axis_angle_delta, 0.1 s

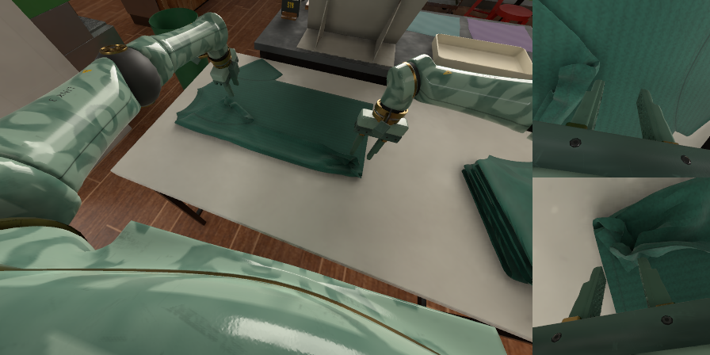R 537 -181 49, -20 2 -98, 11 99 -1, 39. L 725 300 48, 28 -4 -96, 95 -9 28, 40. Base. Head 15 62. Camera 155 17 490, 45 12 -88, 26 -97 0

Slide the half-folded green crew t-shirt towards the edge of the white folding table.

right position: 0.2 0.1 1.4; rotation: -0.12 -0.99 0.00 2.7
left position: 0.1 0.4 1.4; rotation: 0.09 -0.97 0.22 0.1
head: -0.1 0.0
